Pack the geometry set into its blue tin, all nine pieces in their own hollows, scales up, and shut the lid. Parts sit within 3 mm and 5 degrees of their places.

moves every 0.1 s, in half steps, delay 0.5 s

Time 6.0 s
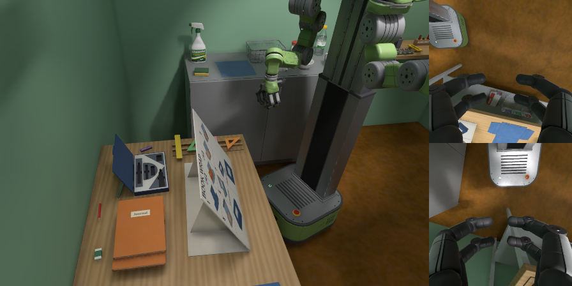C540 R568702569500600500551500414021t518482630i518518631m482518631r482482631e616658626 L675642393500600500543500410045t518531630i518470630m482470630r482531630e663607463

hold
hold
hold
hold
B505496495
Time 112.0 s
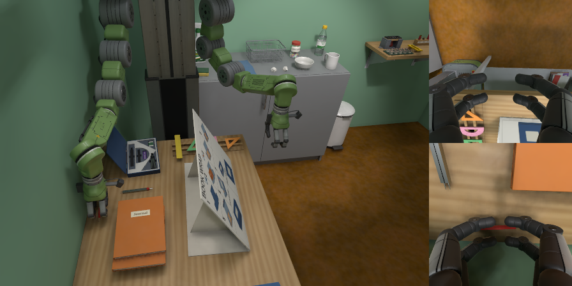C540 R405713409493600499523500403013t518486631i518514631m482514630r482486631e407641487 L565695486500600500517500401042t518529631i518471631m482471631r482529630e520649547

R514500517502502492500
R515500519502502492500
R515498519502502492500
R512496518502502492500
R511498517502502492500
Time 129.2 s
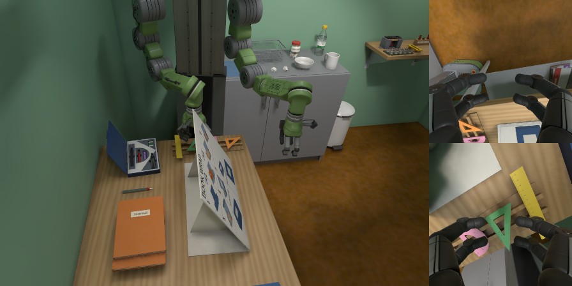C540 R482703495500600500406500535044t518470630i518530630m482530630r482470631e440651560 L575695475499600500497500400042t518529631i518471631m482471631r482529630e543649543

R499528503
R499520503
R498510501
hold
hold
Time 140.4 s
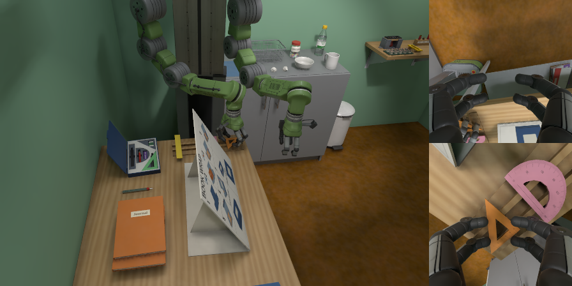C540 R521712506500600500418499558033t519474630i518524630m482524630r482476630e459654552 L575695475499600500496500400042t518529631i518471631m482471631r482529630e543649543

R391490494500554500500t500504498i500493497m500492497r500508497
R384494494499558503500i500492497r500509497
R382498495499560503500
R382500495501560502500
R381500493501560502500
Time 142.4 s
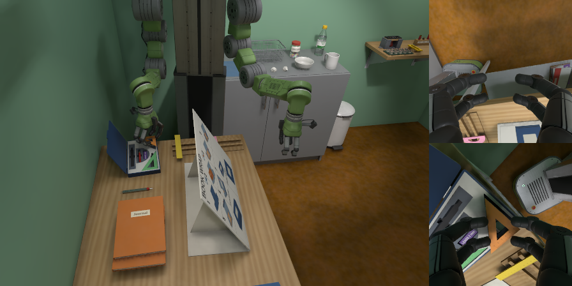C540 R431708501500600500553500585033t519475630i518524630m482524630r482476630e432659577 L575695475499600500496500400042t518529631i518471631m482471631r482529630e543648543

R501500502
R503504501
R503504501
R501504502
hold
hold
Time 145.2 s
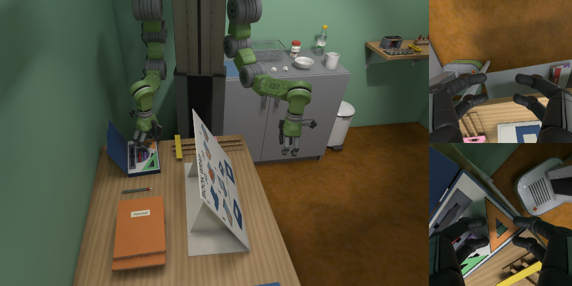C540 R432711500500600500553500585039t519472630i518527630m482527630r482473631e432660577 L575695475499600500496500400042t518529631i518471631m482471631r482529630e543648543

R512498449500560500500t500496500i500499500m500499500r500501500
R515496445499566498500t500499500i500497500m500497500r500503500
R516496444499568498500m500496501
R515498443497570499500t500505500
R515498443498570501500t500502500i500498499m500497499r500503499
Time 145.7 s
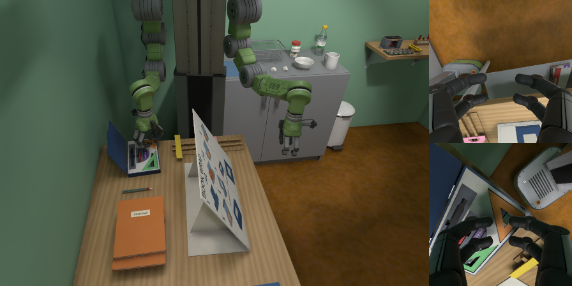C540 R433708493499600500572500570020t519482630i518518630m482518630r482482630e432660569 L575695475499600500496500400042t518529631i518471631m482471631r482529630e543648543

R515496443500570500500t500507497i500490495m500490495r500510495
R515496443499570498500t499500500i500500501m500499500r500501500
R514498444497570499500t500503499i500495498m500495498r500505498
R515498445498570501500t500499502i500505503m500505503r500495503
R516498444498570501500
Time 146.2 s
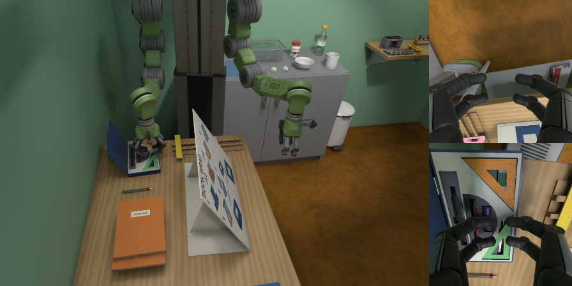C540 R438707478500600500599500515016t519483630i518515630m482515630r482485630e433661553 L575695475499600500496500400042t518529631i518471631m482471631r482529630e543648543

R516498444497570499500i500504502r500496502
R514496444497570499500
R514496444499568498500
R515496445499568498500
R513498446497566499500
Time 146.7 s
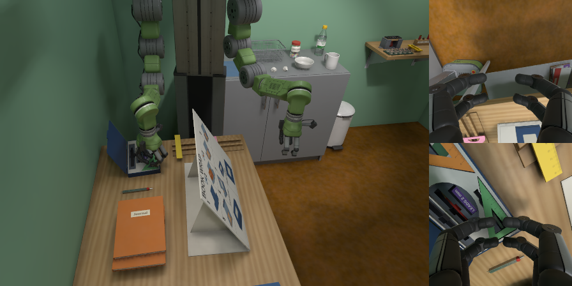C540 R442707462499600501588501453012t519485630i518513630m482513630r482487630e435659537 L575695475499600500496500400042t518529631i518471631m482471631r482529630e543648543

R512498452497560499500
R512498459497548499500
R509496466498530501500
R508496471498514501500
R505498482499504498500
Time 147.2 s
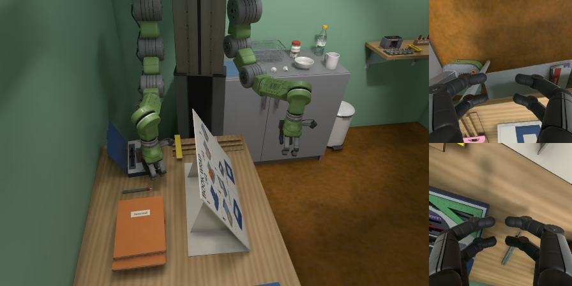C540 R446707447500600501544501410014t519485631i518515630m482515631r482485630e437653523 L575695475499600500496500400042t518529631i518471631m482471631r482529630e543648543

hold
hold
hold
R498510504
R499522503
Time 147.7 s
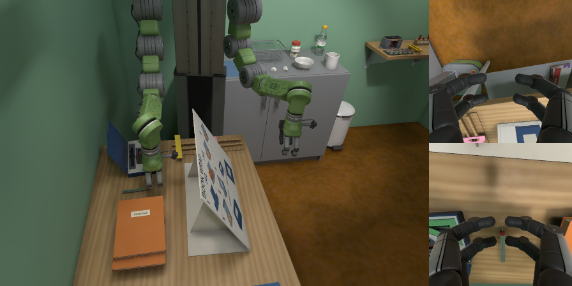C540 R449707438500600501520501402014t519485631i518515630m482515631r482485630e439647514 L575695475499600500496500400042t518529631i518471631m482471631r482529630e543648543

R499530503
R499532503
R498528504
R498518504
R499508503
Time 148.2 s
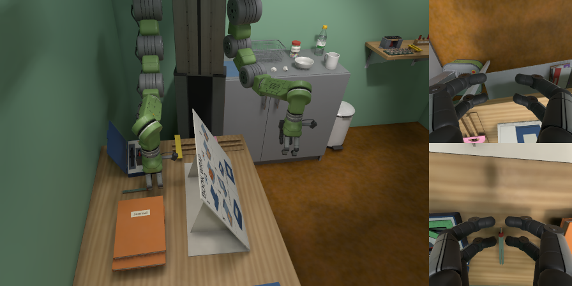C540 R448709438500600500520500402014t519485631i518515630m482515631r482485630e439648514 L575695475499600500496500400042t518529631i518471631m482471631r482529630e543648543

hold
hold
Rt500504500i500497500m500497500r500503500
Rt500506500i500495500m500495500r500505500
Rm500495500
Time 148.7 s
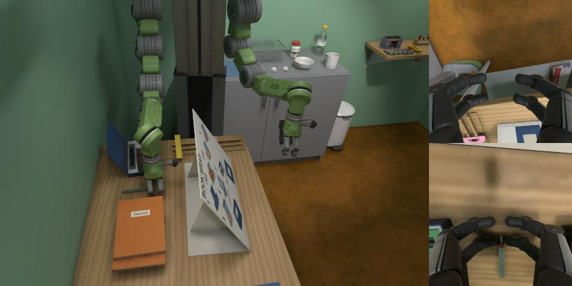C540 R449716438500600500520500402014t519485631i518515630m482515631r482485630e439648514 L575695475499600500496500400042t518529631i518471631m482471631r482529630e543648543

Rt500504500i500495500m500495500r500505500
Rt500503500i500495500m500495500r500505500
Rt500503500i500495500m500495500r500505500
Rt500504500i500496500m500499500r500501500
Rt500500499i500498498m500497498r500503498
Rt500500498
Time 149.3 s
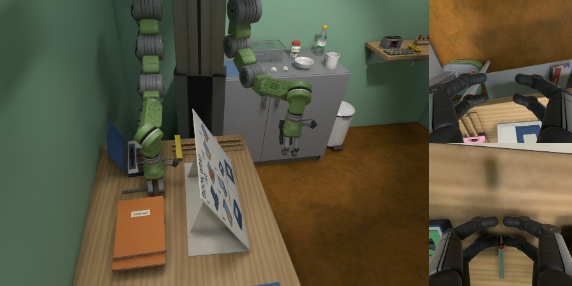C540 R449716438500600500520500402004t519491630i518511630m482511631r482490630e439648515 L575695475499600500496500400042t518529631i518471631m482471631r482529630e543648543

Ri500498498
Rm500497498
hold
R498490504499494503500
R495480508500488504500
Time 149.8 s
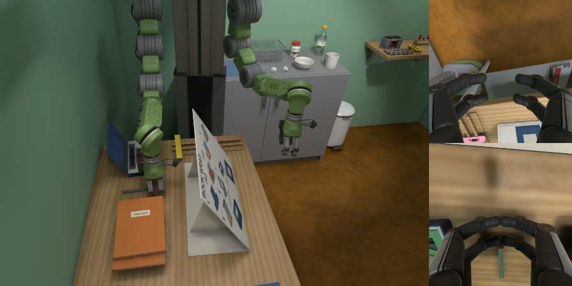C540 R449716438500600500520500402000t519493630i518506630m482508631r482492631e439648515 L575695475499600500496500400042t518529631i518471631m482471631r482529630e543648543

R490472521502478506500
R481466536503466508500
R472462556505454511500
R465460570507446515500
R460462583511438517500
R456464588514434517500
R456468590517434515500
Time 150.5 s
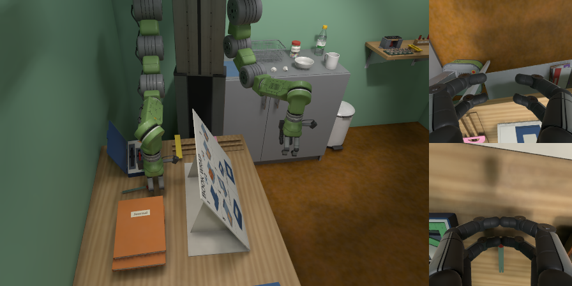C540 R447712441496600501532502405000t519493630i518506630m482508630r482492631e439651518 L575695475499600500496500400042t518529631i518471631m482471631r482529630e543648543

R453470590520434516500
R449472587521436518500
R446476587522436516500
R444484586524436515500
R443492585527438516500
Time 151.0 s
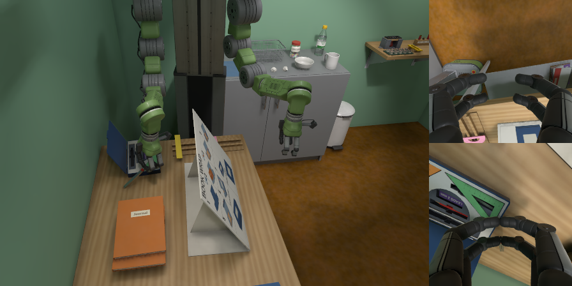C540 R437702460483599502575514435000t519493630i518506630m482508630r482492631e437657536 L575695475499600500496500400042t518529631i518471631m482471631r482529630e543648543

R448504574526446514500
R456512561522456512500
R466518543517466508500
R477518527512476507500
R485518514508486505500
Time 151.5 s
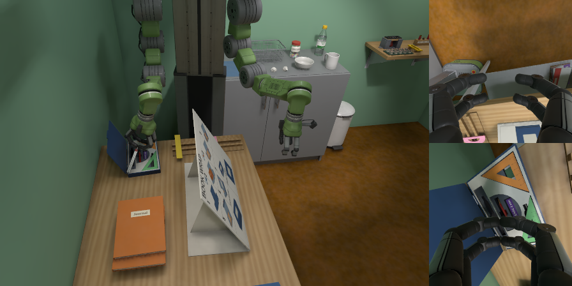C540 R424696483468595505594532491000t519493630i518506630m482508630r482492631e434654556 L575695475499600500496500400042t518529631i518471631m482471631r482529630e543648543

R490514506504494502500
hold
hold
hold
R499502503496498500500
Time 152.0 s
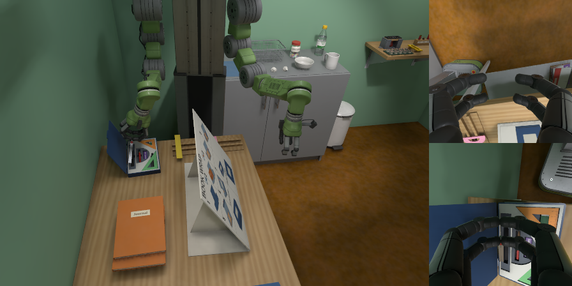C540 R415699495458591507588538527000t519493630i518506630m482508630r482492631e433655566 L575695475499600500496500400042t518529631i518471631m482471631r482529630e543648543

R499504503492496498500
R499506503487494499500
R498506504486494500500
R498506504483492499500
R499506503483492499500
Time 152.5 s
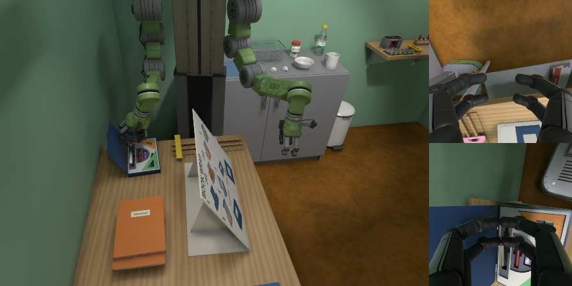C540 R414700495458590507588539528000t519493630i518506630m482508630r482492631e432656567 L575695475499600500496500400042t518529631i518471631m482471631r482529630e543648543

R499504503486494500500
R499502503490496499500
R498502501494496499500
R498502501497498499500
hold
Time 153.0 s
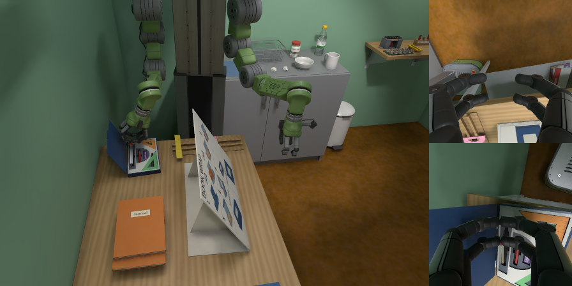C540 R414702495458591493586542529000t519493630i518506630m482508630r482492631e432660576 L575695475499600500496500400042t518529631i518471631m482471631r482529630e543648543

hold
R497498502500496500500
R494500502497492499500
R494504502497490499500
R497506502497492499500
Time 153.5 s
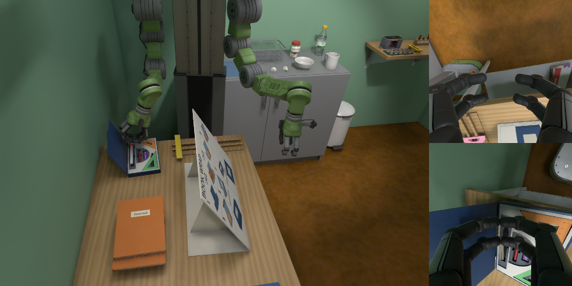C540 R414703495459590486586543529000t519493630i518506630m482508630r482492631e431661579 L575695475499600500496500400042t518529631i518471631m482471631r482529630e543648543

R498508501494496499500
R498512501494498499500
R499514503494500499500
R499514503494502499500
R501510502494502499500
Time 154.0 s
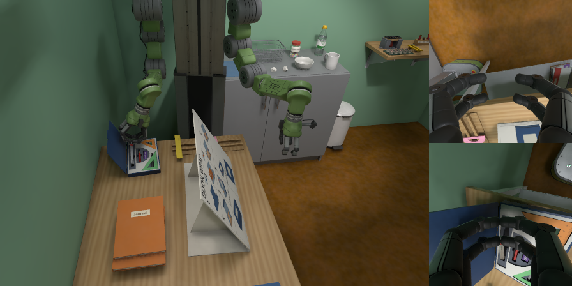C540 R413704495460590483584543533000t519493630i518506630m482508630r482492631e431661581 L575695475499600500496500400042t518529631i518471631m482471631r482529630e543648543

hold
hold
hold
R498500501504502502500
R499502503507506503500
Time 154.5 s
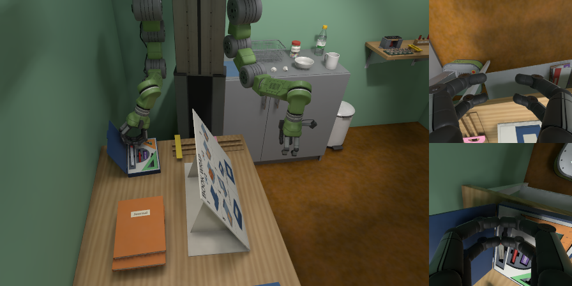C540 R413707494461590479584544531000t519493630i518506630m482508630r482492631e431662584 L575695475499600500496500400042t518529631i518471631m482471631r482529630e543648543

R501504502510508501500
R500504500512510497500
R500504500513510494500
R500500500514510496500
R501500502
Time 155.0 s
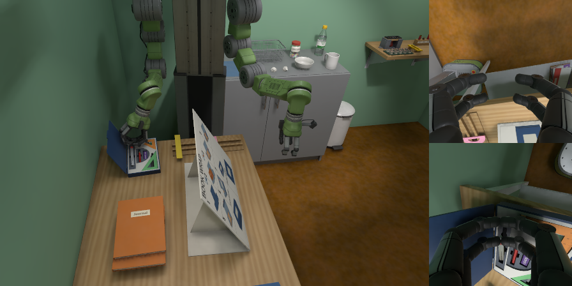C540 R413707494460589480584544530000t519493630i518506630m482508630r482492631e431662583 L575695475499600500496500400042t518529631i518471631m482471631r482529630e543648543

Re501486490
hold
hold
Ri500498499m500497499r500503499
hold
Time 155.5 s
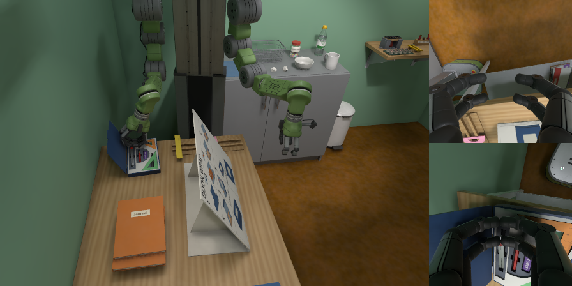C540 R413708495461592493588539527000t519493630i518506630m482508630r482492631e432661575 L575695475499600500496500400042t518529631i518471631m482471631r482529630e543648543

R507492503
R517484504501502497500t500501500m500498499r500502499
R534482504500502493500t500497500i500503500m500502499r500498499
R551486505500504488500t500490502i500510501m500510500r500490500
R568490506501506483500t500486502i500515501m500515501r500486501
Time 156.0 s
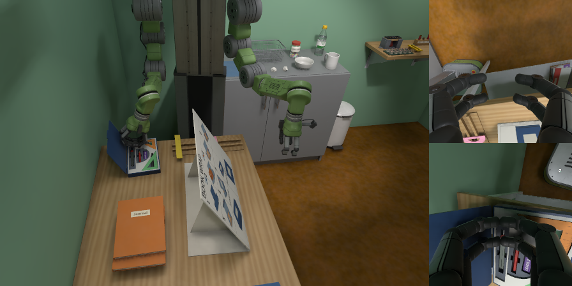C540 R413708495461592494588539528000t519493630i518506630m482506630r482494630e432661575 L575695475499600500496500400042t518529631i518471631m482471631r482529630e543648543

R584490505502506477500i500513501m500513501r500487501
R594492506503506475500
R600494507503508475500t500498499
R600494507503508475500e507494481 Le500502500
R595494508504506476500
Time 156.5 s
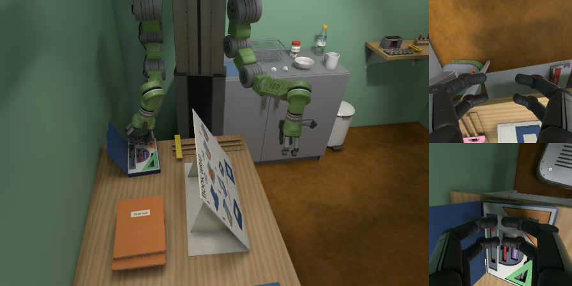C540 R424705495468595495591532525015t519484631i518514630m482514630r482486630e432659574 L575695475499600500496500400042t518529631i518471631m482471631r482529630e543648543

R583494506503506479500
R568496506503506482500
R550496504502504484500
R535496503501502487500
R518496503
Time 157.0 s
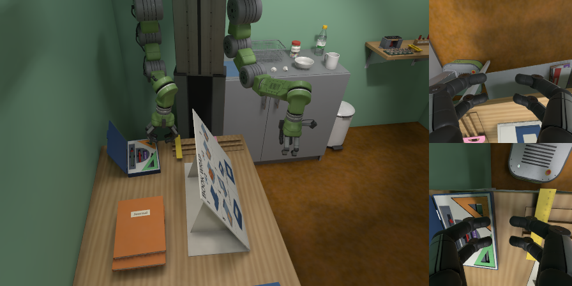C540 R450703497488599498597512520028t519478631i518522631m482522631r482478631e433658569 L575694475499600500496500400042t518529631i518471631m482471631r482529630e543649543

hold
hold
R498500501
R498502501
R498512501
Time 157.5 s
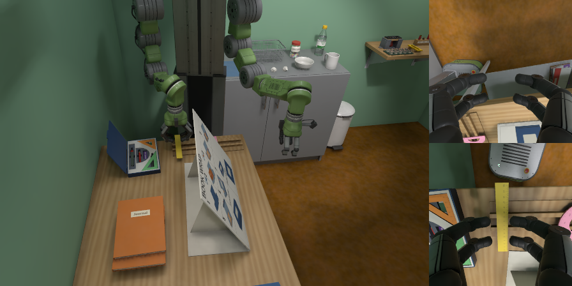C540 R463703497500600500599500517028t519478631i518522631m482522631r482478631e434659566 L575695475499600500496500400042t518529631i518471631m482471631r482529630e543649543

R498522501
R499530503
R499534503
R498530504
R498520501
R498510501
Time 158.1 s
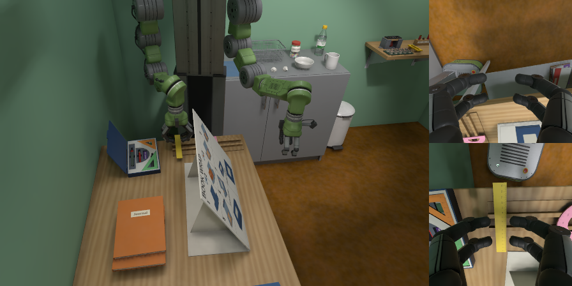C540 R463705497500600500599500517028t519478631i518522631m482522631r482478631e434661567 L575695475499600500496500400042t518529631i518471631m482471631r482529630e543649543

hold
hold
Rt500505500i500497500m500497500r500503500
Rt500507500i500495500m500495500r500505500
hold
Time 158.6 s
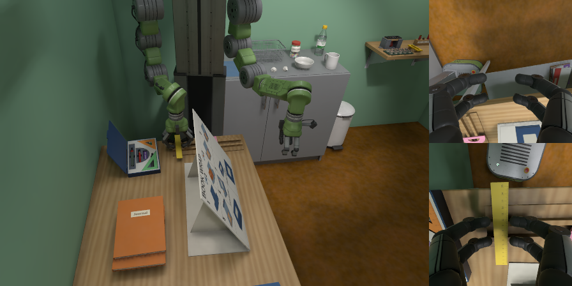C540 R463712497500600500599500517028t519478631i518522631m482522631r482478631e434663567 L575695475499600500496500400042t518529631i518471631m482471631r482529630e543649543

Ri500495500m500495500r500505500
Rt500497500i500500501m500495500r500505500
Rt500498500i500499500m500499500r500501500
R498502504t500502498i500494497m500495497r500505497
Rt500503498
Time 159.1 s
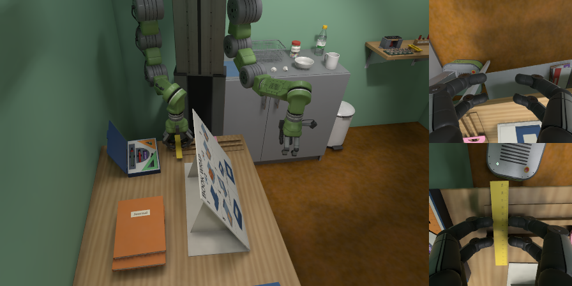C540 R463712497500600500599500517019t519483631i518519630m482518630r482482630e434663567 L575695475499600500496500400042t518529631i518471631m482471631r482529630e543649543

hold
Rm500494497r500506497
Rt500503498i500494497m500493497r500507497
Rt500504498i500493497r500508497
Rm500492496r500509496
Rt500505498i500492496m500491496r500510496
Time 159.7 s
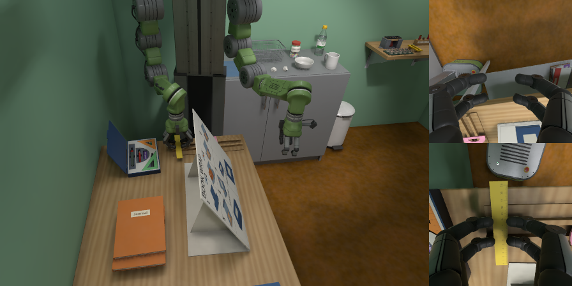C540 R463712497500600500599500517018t519483630i518517630m482517630r482483630e434663568 L575695475499600500496500400042t518529631i518471631m482471631r482529630e543649543

Rt500506497i500491495m500490495r500511495
Ri500490495m500489495
R497494502i500489494m500488494r500512494
R493486500t500507497i500488494r500513494
R476480492499500506500t500508496i500487494m500487493r500514493
R457480485496498512500
R438484478496498519500
R425488472496498524500
R412488466494496528500
R404490462493496530500
R404490462493496530500
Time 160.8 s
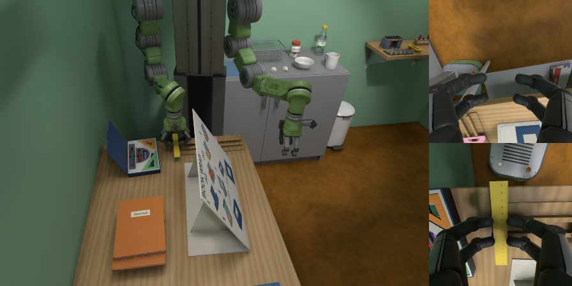C540 R459708496496600499598504517018t519483630i518517630m482517630r482483631e434662567 L575695475499600500496500400042t518529631i518471631m482471631r482529630e543649543

R408492464492496529500
R419494471493496526500
R434498476495498522500
R453504483495498515500
R466508488498498508500
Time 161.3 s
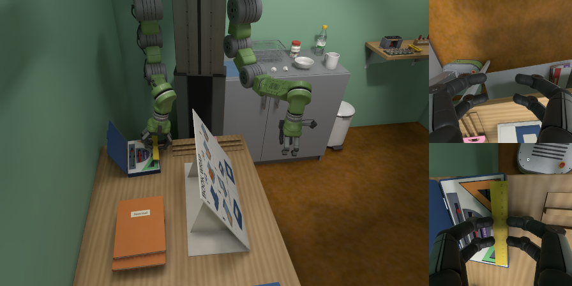C540 R435706486473596494594528519018t519483630i518517630m482517630r482483631e434660564 L575695475499600500496500400042t518529631i518471631m482471631r482529630e543649543

R481510496
R490510499
R496508500498500501500
R498502501
hold
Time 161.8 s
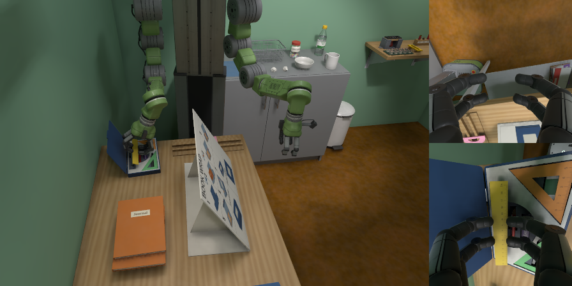C540 R419706480458590490588543520018t519483630i518517630m482517630r482483631e434661562 L575695475499600500496500400042t518529631i518471631m482471631r482529630e543649543

hold
R498500501
R496502500
R497504502
hold
R499502503
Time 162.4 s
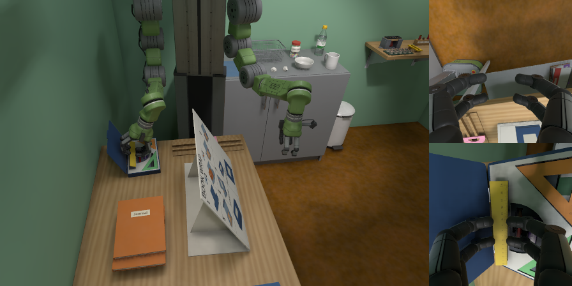C540 R418708480457590490588544520018t519483630i518517630m482517630r482483631e433661562 L575695475499600500496500400042t518529631i518471631m482471631r482529630e543649543

hold
hold
hold
R498498501
hold
hold
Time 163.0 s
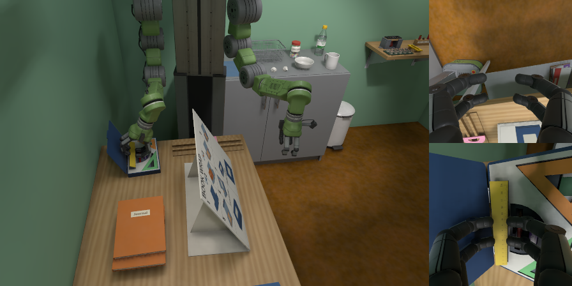C540 R418709480457590490588544520018t519483630i518517630m482517630r482483631e433662562 L575695475499600500496500400042t518529631i518471631m482471631r482529630e543649543

R498500501
hold
hold
Rt500506496i500490495m500490495r500511494
Rt500502499i500496499m500497499r500504499
Rt500499500i500501500m500501500r500499500
Rt500498500
Rt500497500i500503500m500503500r500497500
Rt500498500
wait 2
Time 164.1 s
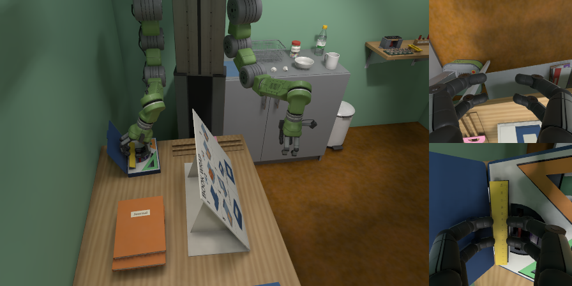C540 R417709479457590490588544520019t519482630i518517630m482517631r482483631e433662562 L575695475499600500496500400042t518529631i518471631m482471631r482529630e543649543

Ri500501500
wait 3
R508490505
R522482508501500497500t499497500i500504500m500503500r500497500
R542480513502502489500t500492501i500509500m500509500r500492500
R562486519504504481500t500487502i500513502m500513502r500487502
R583492525506504472500t500490502
